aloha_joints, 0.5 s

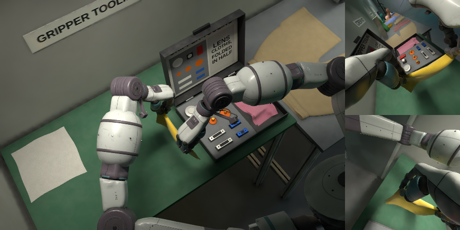R joints 141 4 -82 94 116 -62 -17, 525 334 213, 0 0 -100, -30 95 0, 0, tips 23 60 149, 30 76 153, 7 60 152. L joints 132 69 -74 93 120 -85 -44, 702 393 209, -1 0 -100, -31 95 0, 0, tips 21 -47 152, 29 -65 155, 6 -60 153. Torso joints 283. Base. Camera -41 510 1490, 48 -10 -87, -27 -96 -4
[2.302, 1.206, -1.297, 1.615, 2.093, -1.488, -0.764, 0.00, 0.021, -0.047, 0.152, 0.029, -0.065, 0.155, 0.006, -0.060, 0.153, 2.459, 0.065, -1.436, 1.634, 2.026, -1.083, -0.304, 0.00, 0.023, 0.060, 0.149, 0.030, 0.076, 0.153, 0.007, 0.060, 0.152, 0.283, 0.000, 0.000, 0.000]

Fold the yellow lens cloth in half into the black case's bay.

[2.328, 1.095, -1.331, 1.614, 2.064, -1.424, -0.674, 0.00, 0.024, -0.068, 0.145, 0.029, -0.048, 0.148, 0.007, -0.056, 0.151, 2.442, 0.204, -1.422, 1.692, 2.066, -1.136, -0.378, 0.00, 0.024, 0.070, 0.144, 0.030, 0.067, 0.150, 0.007, 0.058, 0.151, 0.284, 0.000, 0.000, 0.000]
